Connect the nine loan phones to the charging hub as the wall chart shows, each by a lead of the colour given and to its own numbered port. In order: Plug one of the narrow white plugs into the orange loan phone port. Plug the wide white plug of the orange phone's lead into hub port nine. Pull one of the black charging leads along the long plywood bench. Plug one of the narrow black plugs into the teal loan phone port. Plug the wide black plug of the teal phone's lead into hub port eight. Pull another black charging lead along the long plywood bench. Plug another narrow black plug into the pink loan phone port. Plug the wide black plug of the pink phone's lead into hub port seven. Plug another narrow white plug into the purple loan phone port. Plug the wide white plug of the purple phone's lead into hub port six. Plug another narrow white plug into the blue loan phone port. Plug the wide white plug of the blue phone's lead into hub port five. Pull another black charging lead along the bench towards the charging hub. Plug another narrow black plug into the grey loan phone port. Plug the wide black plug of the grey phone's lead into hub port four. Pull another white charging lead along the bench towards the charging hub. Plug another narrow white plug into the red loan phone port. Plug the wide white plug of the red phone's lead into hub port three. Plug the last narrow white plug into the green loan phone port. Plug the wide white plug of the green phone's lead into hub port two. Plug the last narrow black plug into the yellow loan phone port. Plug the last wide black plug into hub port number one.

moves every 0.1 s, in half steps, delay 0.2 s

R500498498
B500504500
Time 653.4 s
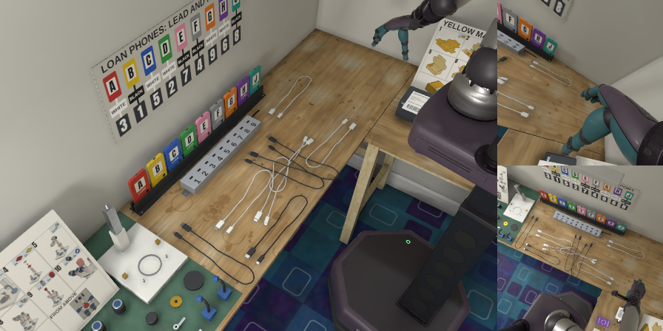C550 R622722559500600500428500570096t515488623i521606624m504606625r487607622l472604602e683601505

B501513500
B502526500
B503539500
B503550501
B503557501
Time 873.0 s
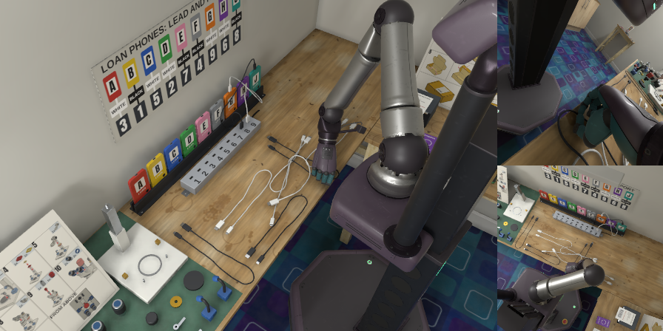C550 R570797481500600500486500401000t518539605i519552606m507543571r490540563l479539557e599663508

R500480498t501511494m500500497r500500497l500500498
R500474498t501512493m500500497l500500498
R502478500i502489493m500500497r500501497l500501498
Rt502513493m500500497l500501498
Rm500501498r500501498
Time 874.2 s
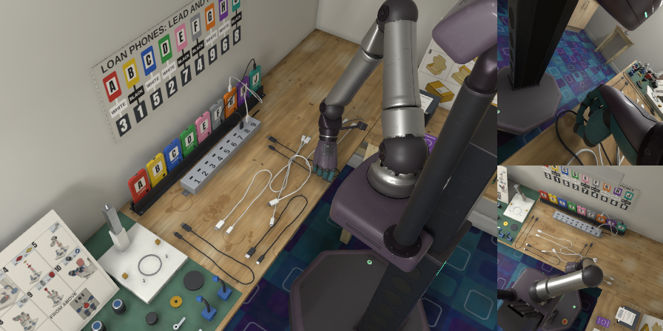C550 R570793481500600500486500401000t518539607i519551608m507545563r490542556l478542551e600659505

R500416500
R498402500
R498396502e510422417
R497396505
R495394505
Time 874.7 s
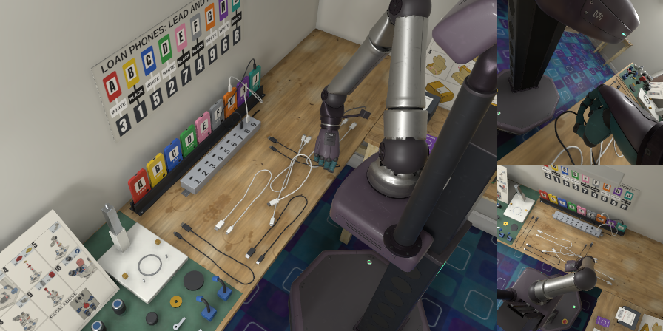C550 R569779481500600500486500401000t518539607i519551608m507545563r490543556l478542551e603649497

R493394505
R491394508
R492394510
R490394512
R489394514
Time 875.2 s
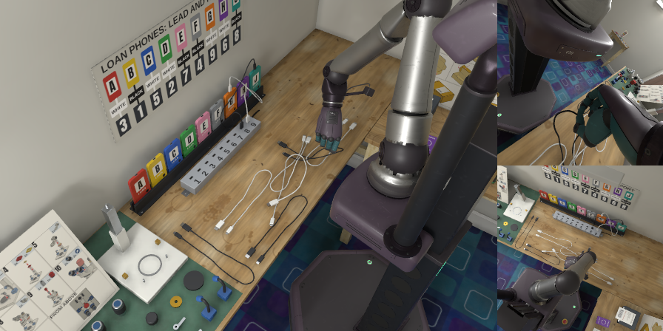C550 R568757483500600500486500401000t518539607i519551608m507545563r490543556l478542551e605635478

R487396517
R485396517
R483396519
R482396522
R480398524
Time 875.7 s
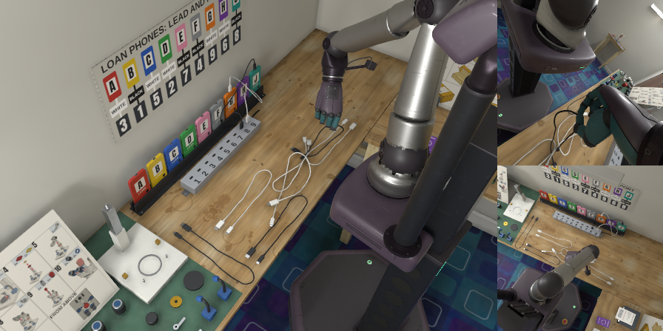C550 R565736486500600500486500401000t518539607i519551608m507545563r490543556l478542551e605627462

R478400525
R479402527
R478412525
R482424522
R487446517
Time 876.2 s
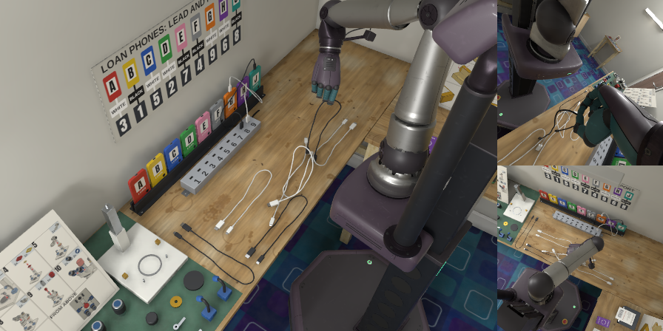C550 R561716491500600500486500401000t518539607i519551608m507545563r490543556l478542551e603625453

R492470512
hold
hold
R502498500
hold
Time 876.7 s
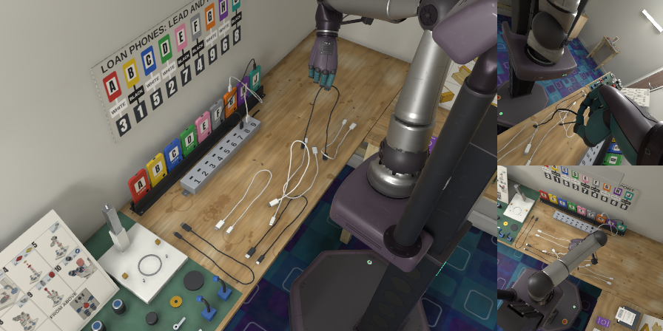C550 R559707494500600500486500401000t518539607i519551608m507545563r490543556l478542551e603625453

hold
hold
hold
hold
hold
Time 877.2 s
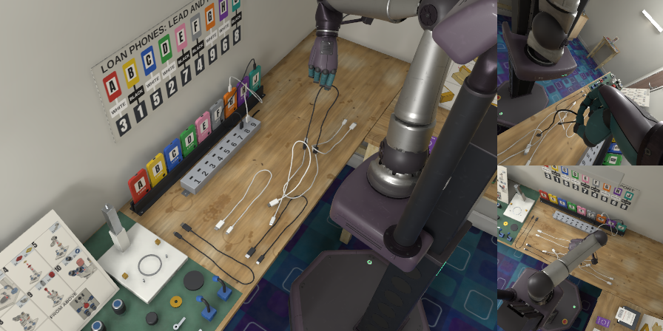C550 R559707494500600500486500401000t518539607i519551608m507545563r490543556l478542551e603625453

hold
hold
hold
hold
hold
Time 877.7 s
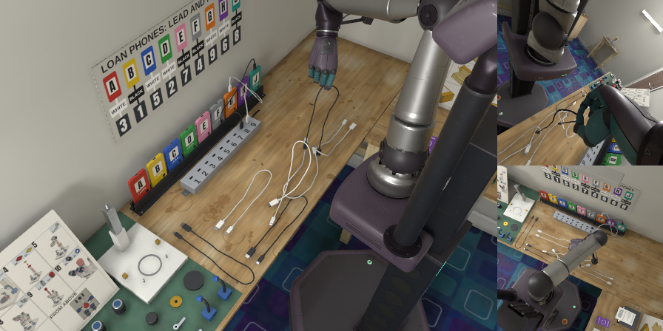C550 R559707494500600500486500401000t518539607i519551608m507545563r490543556l478542551e603625453

hold
hold
hold
hold
hold
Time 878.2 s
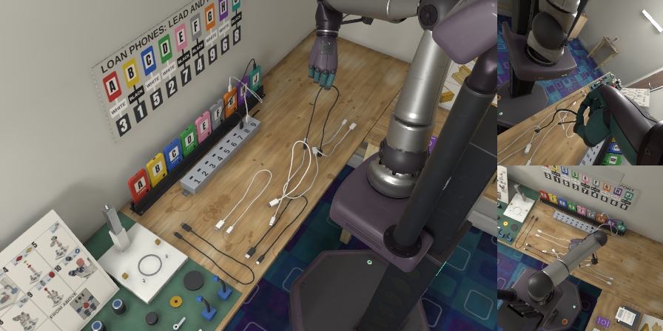C550 R559707494500600500486500401000t518539607i519551608m507545563r490543556l478542551e603625453

hold
hold
hold
hold
R502498502
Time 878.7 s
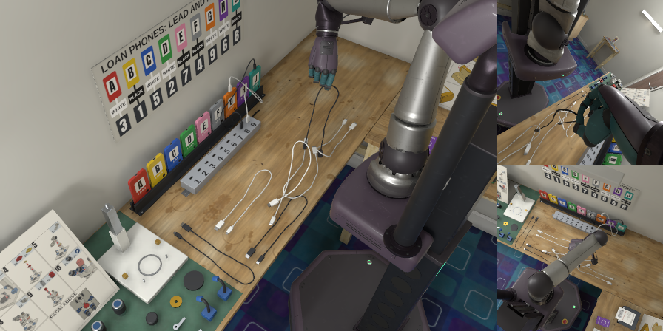C550 R559707494500600500486500401000t518539607i519551608m507545563r490543556l478542551e603625453

R511498514
R521498533
R533496557
R541494576
R544490593
R544486604
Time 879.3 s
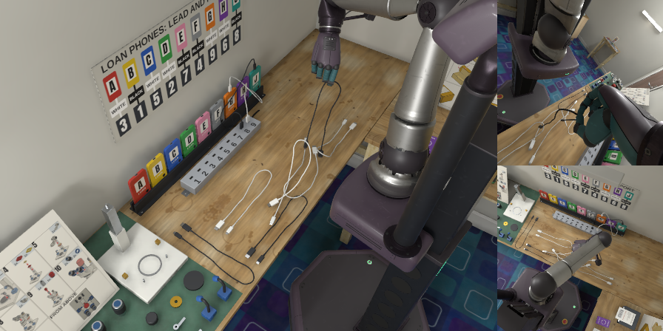C550 R562707499500600500486500401000t518539607i519551608m507545563r490543556l478542551e604626456

R538482601
R530482590
R520482574
R513484557
R509488535
